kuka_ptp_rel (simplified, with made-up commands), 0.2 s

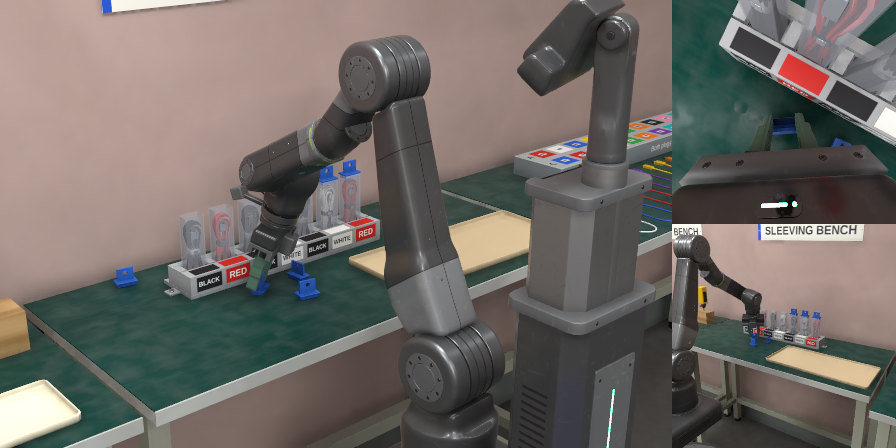R joints -3 26 92 14 45 -39, 557 1 27, 28 19 -94, 55 -83 0, 31. Torso joints 227. Base. Camera -789 907 739, 73 -59 -35, -63 -77 -1

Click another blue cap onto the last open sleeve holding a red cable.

PTP_REL {A1 -0.11, A2 -1.88, A3 -1.62, A4 -1.02, A5 3.31, A6 1.89}
GRIP(23.0)
